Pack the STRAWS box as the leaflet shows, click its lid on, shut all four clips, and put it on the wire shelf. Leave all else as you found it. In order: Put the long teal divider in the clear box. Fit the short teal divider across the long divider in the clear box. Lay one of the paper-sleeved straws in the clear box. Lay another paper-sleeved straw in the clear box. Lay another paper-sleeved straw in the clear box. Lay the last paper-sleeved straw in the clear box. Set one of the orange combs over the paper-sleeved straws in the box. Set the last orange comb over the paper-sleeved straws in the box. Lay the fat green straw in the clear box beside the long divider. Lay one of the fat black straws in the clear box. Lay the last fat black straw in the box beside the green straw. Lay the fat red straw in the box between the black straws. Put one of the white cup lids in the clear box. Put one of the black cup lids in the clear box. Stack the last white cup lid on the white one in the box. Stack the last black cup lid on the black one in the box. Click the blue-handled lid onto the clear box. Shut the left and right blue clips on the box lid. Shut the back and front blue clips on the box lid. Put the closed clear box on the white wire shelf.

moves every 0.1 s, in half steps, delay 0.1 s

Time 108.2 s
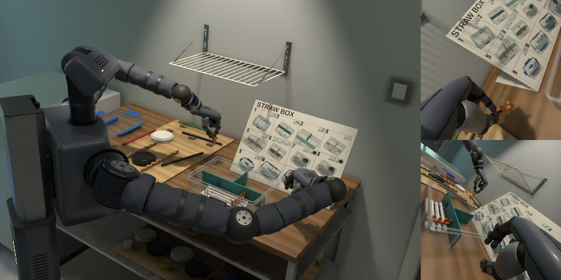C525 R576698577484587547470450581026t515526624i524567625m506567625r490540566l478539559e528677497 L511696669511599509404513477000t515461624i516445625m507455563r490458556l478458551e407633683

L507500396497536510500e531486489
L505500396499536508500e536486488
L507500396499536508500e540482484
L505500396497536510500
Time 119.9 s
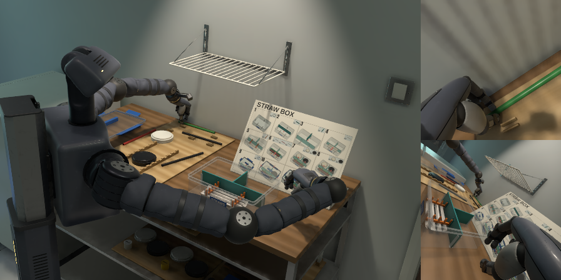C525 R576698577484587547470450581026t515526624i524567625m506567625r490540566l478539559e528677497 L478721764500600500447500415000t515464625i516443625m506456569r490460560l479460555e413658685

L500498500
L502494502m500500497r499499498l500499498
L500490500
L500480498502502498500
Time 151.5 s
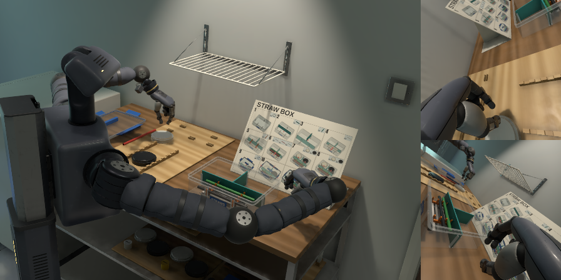C525 R576698577484587547470450581026t515526624i524567625m506567625r490540566l478539559e528677497 L458698712500600503402500518005t515467624i516439625m506457574r490460566l479461560e364655682

L450502591500534502500e539486512
L452512587500534502500e551482514
L457526580498536502500
L467546561498534500500
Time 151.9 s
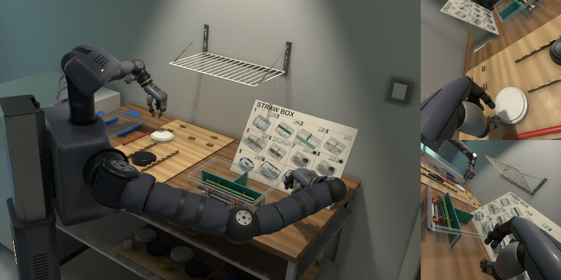C525 R576698577484587547470450581026t515526624i524567625m506567625r490540566l478539559e528677497 L447701730500600501410500543005t515467624i516439625m506457574r490460566l479461560e376652685

L479564542500530500500
L487558523502522502500
L495542508500512502500
L498520500
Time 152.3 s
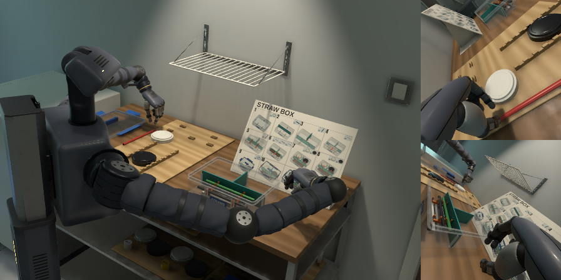C525 R576698577484587547470450582026t515526624i524567625m506567625r490540566l478539559e528677497 L445712736500600500418500558005t515467624i516439625m506457574r490460566l479461560e387656687

L500506500
hold
hold
L500512498
L500524498502498500500
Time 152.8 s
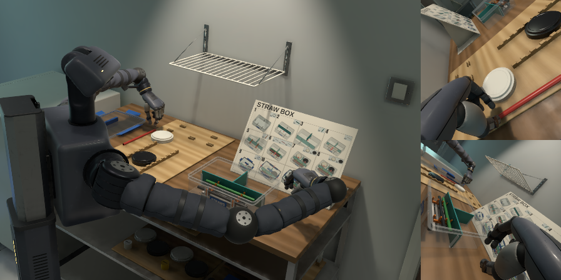C525 R576698577484587547470450581026t515526624i524567625m506567625r490540566l478539559e528677497 L445713736500600500418500558005t515467624i516439625m506457574r490460566l479461560e388657687

L500528498
L500528500
L500524500
L500520500
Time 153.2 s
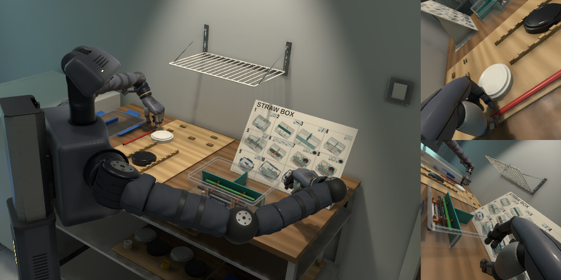C525 R576698577484587547470450581026t515526624i524567625m506567625r490540566l478539559e528677497 L445720736500600501418499557005t515467624i516439625m506457574r490460566l479461560e388659687

L500510500
L500504500
Lt500495500i500502501
Li500503501
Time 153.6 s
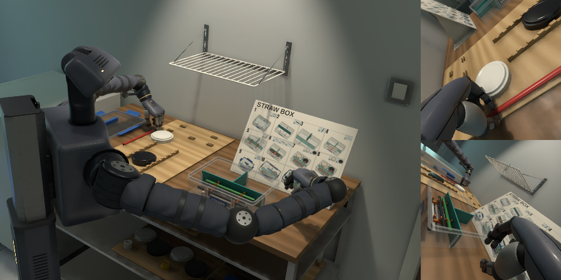C525 R576698577484587547470450581026t515526624i524567625m506567625r490540566l478539559e528677497 L445721736500600501418500557004t515467624i516439625m506457574r490460566l479461560e388659687

Lt500495500i500504500
Lt500495500i500506500
Lt500497499i500504499
L498504502t501493497i501508497m500500498r500499498l500500498
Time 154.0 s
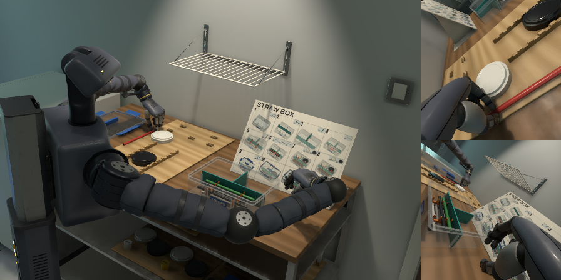C525 R576698577484587547470450581026t515526624i524567625m506567625r490540566l478539559e528677497 L445721736500600501418500557000t515463625i516442627m506457574r490460566l479461560e388659687

Lt501493497i502508496m500500497r500500497
Lt501491498i502510497l501500497
Lm500500497r500500497
Lm500500497r500500497l501499497
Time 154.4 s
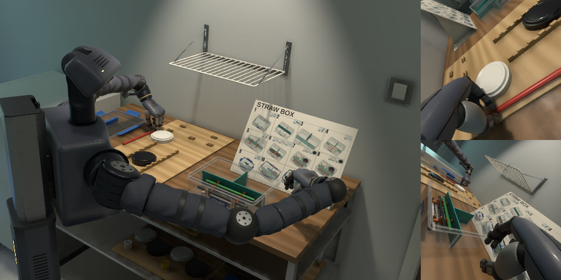C525 R576698577484587547471450581026t515526624i524567625m506567625r490540566l478539559e528677497 L445721736500600501418500557000t515462625i516442626m506456571r490460563l479461557e388659687

Lm500500497
Lt501492497m500500497r500500497l500500498
L498500500m500500497l500500498
L498498500
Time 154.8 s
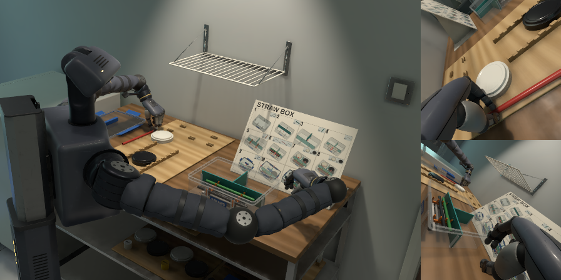C525 R576698577484587547471450581026t515526624i524567625m506567625r490540566l478539559e528677497 L445721736500600501418500557000t515462625i516443626m506456567r490460560l479460554e388659687

L498494502m500500497r500499498l500499498
L500486500
L500472498500496500500
L500454496500490500500m500499499r500498499
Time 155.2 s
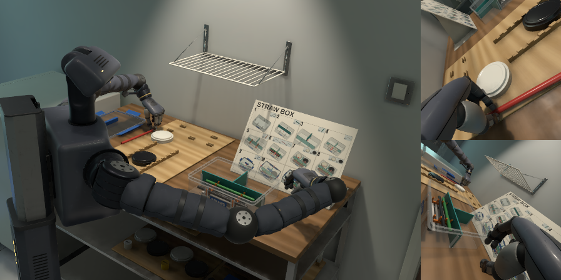C525 R576698577484587547470450581026t515526624i524567625m506567625r490540566l478539559e528677497 L445719736500600501418499557000t515463625i516443626m506456565r490459558l478459553e386658687

L505432488502482500500e458468494
L513418477502472502500
L523426452502466502500
L536444431502464502500
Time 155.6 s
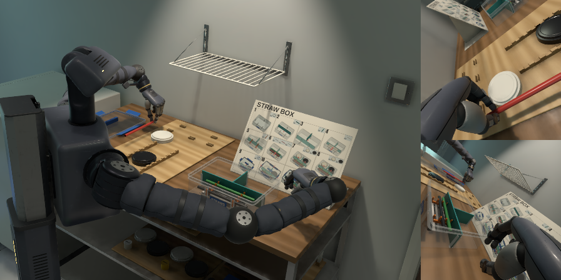C525 R576698577484587547470450581026t515526624i524567625m506567625r490540566l478539559e528677497 L447704732498600502409498542000t515463625i516443626m506455564r490458557l478459552e374653685

L543470416500466502500
L548488407500468502500
L551498403500468502500
L551500403500470502500
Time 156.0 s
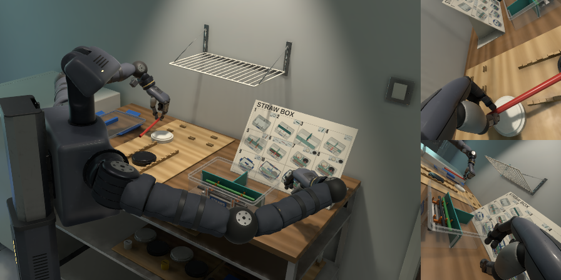C525 R576698577484587547470450581026t515526624i524567625m506567625r490540566l478539559e528677497 L456698714496600503402496518000t515463625i516443626m506455564r490458557l478459552e365654682

L551502403500470502500
L551500403500470502500
L551500403500470502500e525482507
L551500403500470502500
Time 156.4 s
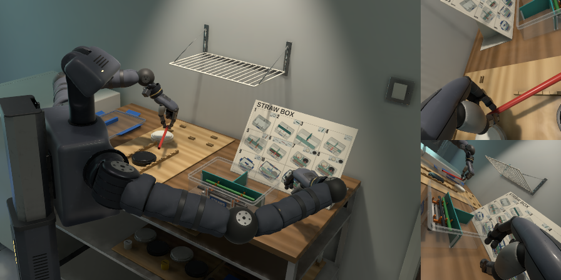C525 R576698577484587547470450581026t515526624i524567625m506567625r490540566l478539559e528677497 L467699692494600502400494495000t515463625i516443626m506455564r490458557l478459552e368652683

L551500403500470502500
L549502403500470502500
L548502405500470502500
L550502405500468502500
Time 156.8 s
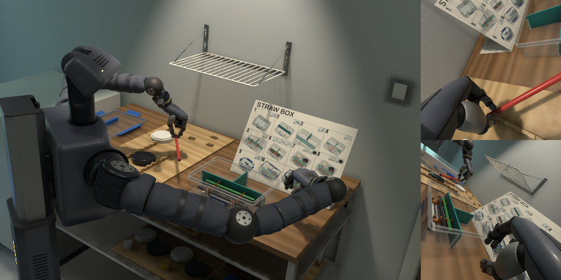C525 R576698577484587547470450582026t515526624i524567625m506567625r490540566l478539559e528677497 L479699668491600501405492471000t515463625i516443626m506455564r490458557l478459552e383647686

L550500405500468502500e611460500
L551500403500470502500e622458489
L550500405502470502500e629462478
L550500405502470502500e635468464
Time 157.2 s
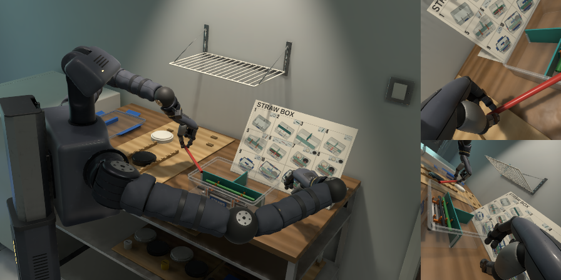C525 R576698577484587547470450582026t515526624i524567625m506567625r490540566l478539559e528677497 L490699647490599500414491450000t515463625i516443626m506455564r490458557l478459552e409639684

L550500405500470502500e632472452
L551500403500470502500e627476441
L548502405502468502500e624484429
L548506407502468502500e615492422
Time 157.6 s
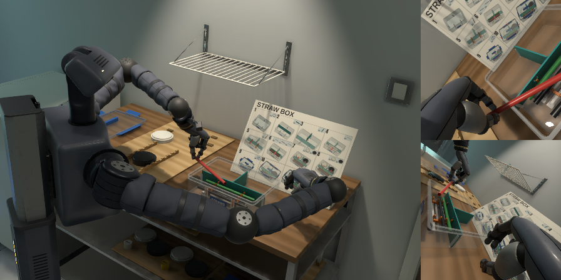C525 R576698577484587547470450582026t515526624i524567625m506567625r490540566l478539559e528677497 L499699628488599498426490433000t515463625i516443626m506455564r490458557l478459552e437633671

L543514416502470502500e597500424
L535522433500474502500e578510430
L520530460500482502500
L508532485500490500500t502491497
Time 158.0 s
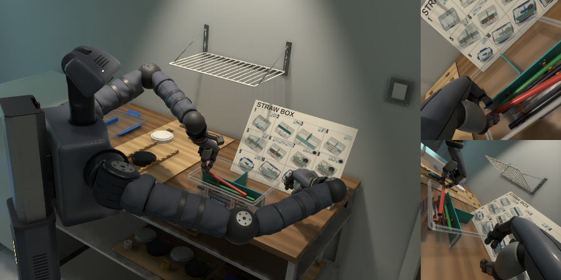C525 R577698577484587547471450581026t515526624i524567625m506567625r490540566l478539559e528677497 L508704611487599497443490418000t515463625i516443626m506455564r490458557l478459552e454635656

L500520498
L500506502
hold
hold
